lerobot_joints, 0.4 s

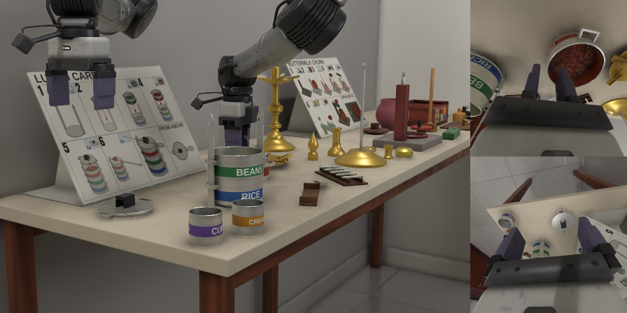R joints 46 8 -42 63 34 -96 30, 611 -108 233, 0 0 -100, 3 -100 0, 94. L joints 45 -9 -125 95 41 -75 -138, 130 -114 90, 0 0 -100, -99 -13 0, 30. Torso joints 584. Base. Camera 1327 684 331, -82 -55 -18, -56 83 0
{"right_j1.pos": 46.0, "right_j2.pos": 8.1, "right_j3.pos": -42.2, "right_j4.pos": 62.8, "right_j5.pos": 33.9, "right_j6.pos": -95.8, "right_j7.pos": 30.2, "right_grip.pos": 100, "left_j1.pos": 45.0, "left_j2.pos": -8.7, "left_j3.pos": -124.9, "left_j4.pos": 94.6, "left_j5.pos": 41.3, "left_j6.pos": -75.0, "left_j7.pos": -138.0, "left_grip.pos": 32, "t1.pos": 584.0, "forward.pos": 0.0, "left.pos": 0.0, "turn_left.pos": 0.0}

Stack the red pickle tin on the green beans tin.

{"right_j1.pos": 46.0, "right_j2.pos": 8.1, "right_j3.pos": -42.2, "right_j4.pos": 62.8, "right_j5.pos": 33.9, "right_j6.pos": -95.8, "right_j7.pos": 30.2, "right_grip.pos": 100, "left_j1.pos": 44.2, "left_j2.pos": -8.7, "left_j3.pos": -125.5, "left_j4.pos": 93.1, "left_j5.pos": 40.8, "left_j6.pos": -73.8, "left_j7.pos": -138.3, "left_grip.pos": 32, "t1.pos": 583.9, "forward.pos": 0.1, "left.pos": 0.0, "turn_left.pos": 0.0}
